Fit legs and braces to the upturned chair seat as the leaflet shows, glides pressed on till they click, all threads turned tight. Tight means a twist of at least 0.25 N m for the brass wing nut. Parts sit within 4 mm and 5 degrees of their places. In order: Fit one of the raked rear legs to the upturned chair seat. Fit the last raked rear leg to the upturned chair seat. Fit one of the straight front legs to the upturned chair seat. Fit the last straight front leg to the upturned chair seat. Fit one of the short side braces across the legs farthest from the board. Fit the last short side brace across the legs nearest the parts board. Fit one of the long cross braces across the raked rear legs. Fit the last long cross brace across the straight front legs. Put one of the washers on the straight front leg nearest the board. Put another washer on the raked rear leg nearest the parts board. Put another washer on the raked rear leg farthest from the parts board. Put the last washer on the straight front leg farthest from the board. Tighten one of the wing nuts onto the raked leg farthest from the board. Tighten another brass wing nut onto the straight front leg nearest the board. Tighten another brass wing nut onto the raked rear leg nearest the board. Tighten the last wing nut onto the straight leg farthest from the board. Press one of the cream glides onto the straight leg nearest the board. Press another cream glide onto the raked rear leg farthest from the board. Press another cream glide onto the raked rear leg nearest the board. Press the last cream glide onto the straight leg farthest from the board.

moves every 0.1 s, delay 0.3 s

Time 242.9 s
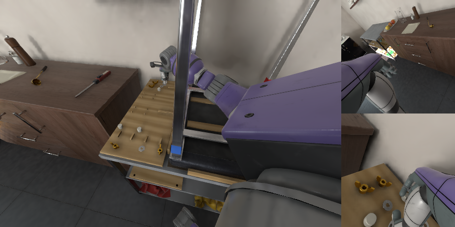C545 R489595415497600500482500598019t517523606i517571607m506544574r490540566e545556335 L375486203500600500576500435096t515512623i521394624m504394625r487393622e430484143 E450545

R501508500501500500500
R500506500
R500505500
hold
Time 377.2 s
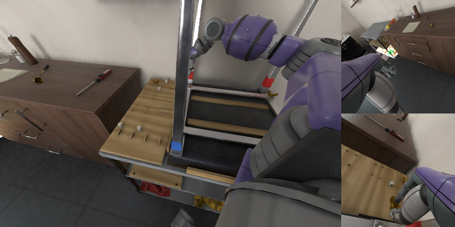C545 R520567386500600503412499548005t515532624i516559625m506545563r490543556e589527321 L376485203500600500576500435096t515512623i521394624m504394625r487393622e430484143 E450545

R506508502
R502504501
hold
hold
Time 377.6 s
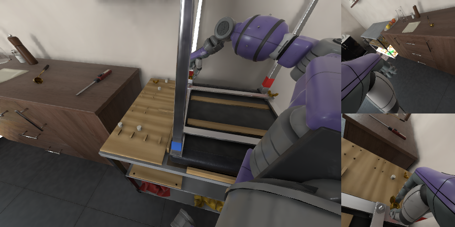C545 R527568386500600500411500545005t515532624i516559625m506545563r490543556e593527318 L376485203500600500576500435096t515512623i521394624m504394625r487393622e430484143 E450545

R500501500
R498502496
R495504493
R493505491
R493506492
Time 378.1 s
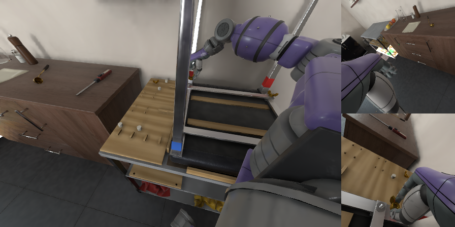C545 R527569386500600500411500545005t515532624i516559625m506545563r490543556e593527318 L376485203500600500576500435096t515512623i521394624m504394625r487393622e430484143 E450545

R496505495
R499504498
R500503500
Rt503512496
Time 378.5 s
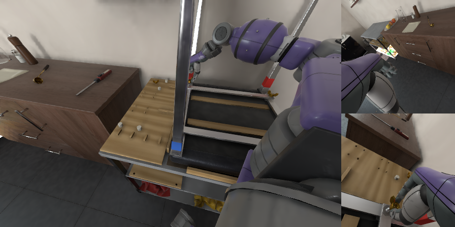C545 R525571383500600500411500546005t515532624i516559625m506545563r490543556e594526317 L376485203500600500576500435096t515512623i521394624m504394625r487393622e430484143 E450545

R500500500
hold
hold
hold
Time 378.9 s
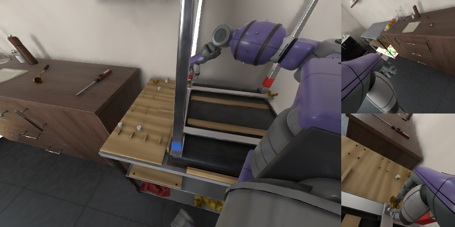C545 R525572383500600500411500546005t516532624i516559625m506545563r490543556e594526317 L376485203500600500576500435096t515512623i521394624m504394625r487393622e430484143 E450545

hold
R500501500
R500502500
hold
R499501500
R499501500
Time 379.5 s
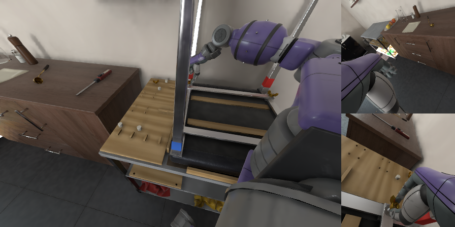C545 R525572383500600500411500546005t516532624i516559625m506545563r490543556e594526317 L376485203500600500576500435096t515512623i521394624m504394625r487393622e430484143 E450545

hold
R500501500
R500502500
R500502500
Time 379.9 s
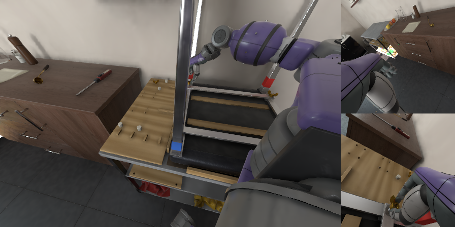C545 R525573383500600500411500546005t516532624i516559625m506545563r490543556e594526317 L376485203500600500576500435096t515512623i521394624m504394625r487393622e430484143 E450545

R500502500
R500503500
R500505500
R500505500
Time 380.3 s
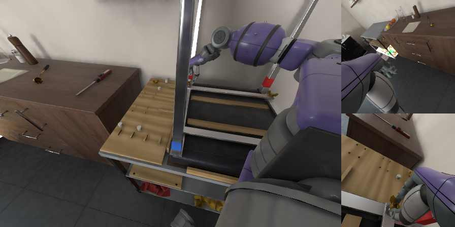C545 R525573383500600500411500545005t516532624i516559625m506545563r490543556e594526317 L376485203500600500576500435096t515512623i521394624m504394625r487393622e430484143 E450545

R500504500
R500503500
hold
hold
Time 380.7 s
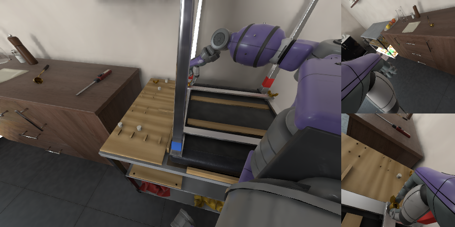C545 R525575383500600500411500546005t516532624i516558625m506545563r490543556e594526317 L376485203500600500576500435096t515512623i521394624m504394625r487393622e430484143 E450545

R500497499501500499500t501506499i501495499
R500494499503500498500t501500500i500499500
R500494499504500498500t500499500i500501500
R500496499504500498500t500498500
R501499501504500498500t500498500i500502500
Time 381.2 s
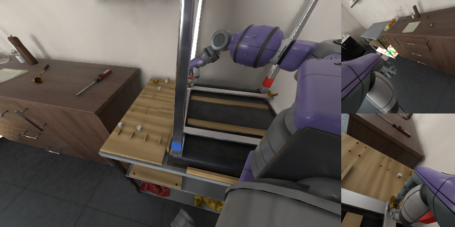C545 R525575383500600501411500545006t516531624i516559625m506545563r490543556e594526316 L376485203500600500576500435096t515512623i521394624m504394625r487393622e430484143 E450545

R504501503504500498500t500497500i500503500e503504498
R508501504504500498500t499491500i499511500m500498503r500499504
R512500504503500498500t499486501i499515500m500499504r500499505
R518501501502500499500t499483501i499518500m500499507r500499505
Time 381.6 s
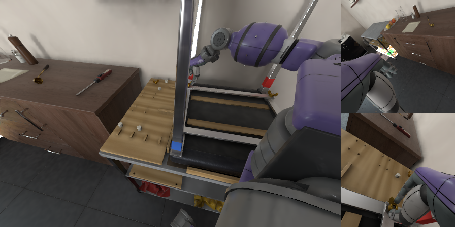C545 R525574383503600507411500545008t517529624i516561626m506545563r490543556e595526316 L376485203500600500576500435096t515512623i521394624m504394625r487393622e430484143 E450545

R521500497t499489500m500499507r500499505
R521500492m500500506r500499505
R517500489i500502500m500500504r500499504
R512500485
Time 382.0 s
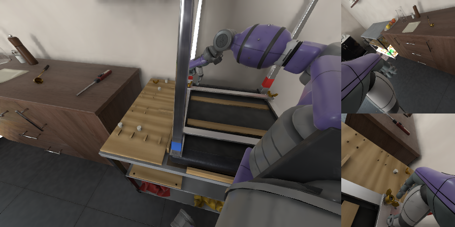C545 R530574384506599511411500545030t515516625i515577626m506544567r490542560e597527313 L376486203500600500576499435096t515512623i521394624m504394625r487393622e430484143 E450545

R506501482
R498500482
R491500484i501495500
R485501489i502495500
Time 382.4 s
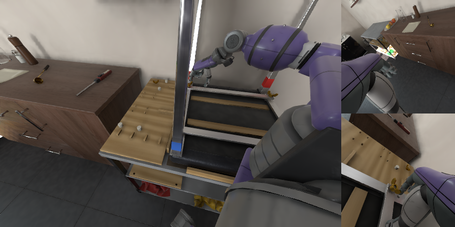C545 R537574380505599512411499546039t515510624i514586625m506543574r490540566e602527307 L376486203500600500576499435096t515512623i521394624m504394625r487393622e430484143 E450545

R482501495
R481501503i502501500
R483500509
R489500514i501505500
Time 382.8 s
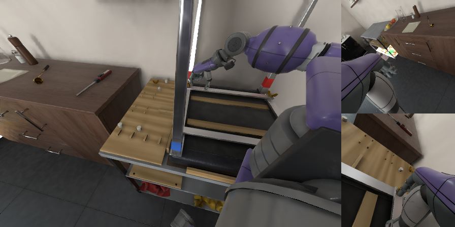C545 R535574374505599512411499546037t515510624i514580625m506543574r490540566e604526304 L376485203500600500576500435096t515512623i521394624m504394625r487393622e429484143 E450545

R494500517i500506500
R502500518i499507500
R509500517i498507500
R515500511i498505500
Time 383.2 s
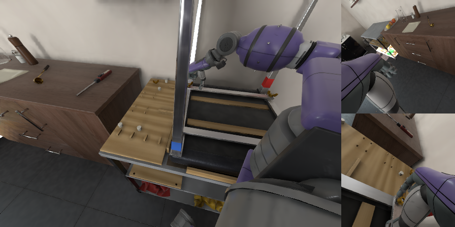C545 R529575377505599511411500545035t515510624i516578625m506543574r490540566e600526309 L376486203500600500576500435096t515512623i521394624m504394625r487393622e430484143 E450545

R517501504
R517501497i499498500e508502490
R515501491i499496500e510503487
R511500486i499494500
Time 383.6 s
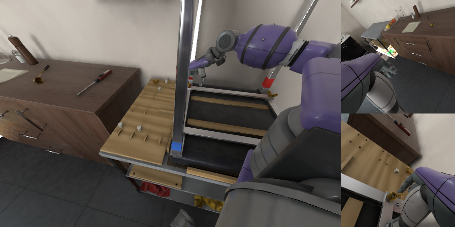C545 R532575383505599511411500545040t515510624i516587625m506543574r490540566e599526312 L376486203500600500576500435096t515512623i521394624m504394625r487393622e430484143 E450545

R505500483i500493500
R497500483i501492501
R490500484i502492501
R484501488i502493501
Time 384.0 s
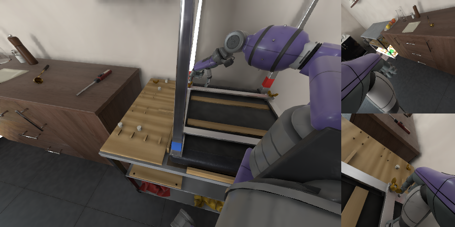C545 R538575380505599512411499546041t515510624i514589625m506543574r490540566e602526307 L376485203500600500576500435096t515512623i521394624m504394625r487393622e430484143 E450545

R481501494i503497500
R481501503
R483501509i502503500
R489500514i501506500
